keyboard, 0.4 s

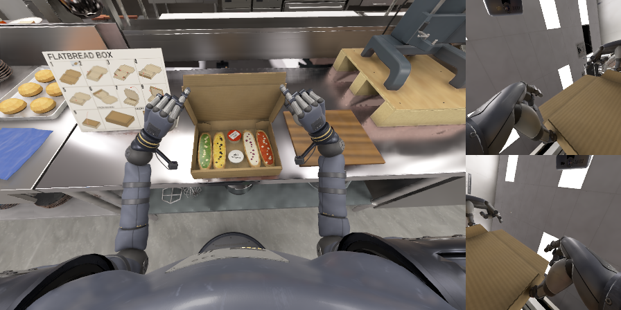R 149 291 390, -60 -22 77, -33 -81 -49, 57, tips 13 -2 125, 15 97 126, 6 44 74, -10 40 66, -21 39 60. L -136 289 375, 52 -23 82, -37 80 46, 56, tips 13 1 125, 15 -96 125, 6 -44 74, -10 -40 66, -21 -39 60. Base. Head -4 57. Camera 538, 0 84 55, 100 0 0

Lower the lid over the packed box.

R> d1 f3 s8 j2 x15 thumb 1 -2 0 L> a1 f3 s8 i1 q1 l2 x3 thumb 0 2 -1
